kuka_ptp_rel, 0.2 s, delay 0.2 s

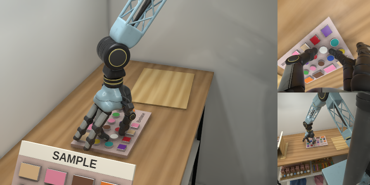R joints -4 49 13 98 -18 35 -10, 734 166 38, 0 0 -100, 79 61 0, 34, tips 0 -31 176, 30 108 170, 0 26 178, -30 115 166. Torso joints 533. Camera 583 1146 694, 7 -89 -46, -100 -9 3

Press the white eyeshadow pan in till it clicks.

PTP_REL {A1 -0.39, A2 -0.70, A3 -0.32, A4 -0.22, A5 0.05, A6 2.98, A7 0.09}
GRIP(33.5)
SET_index({index_x 0.0, index_y 7.1, index_z -5.1})
SET_ring({ring_x 0.0, ring_y 4.0, ring_z -2.4})
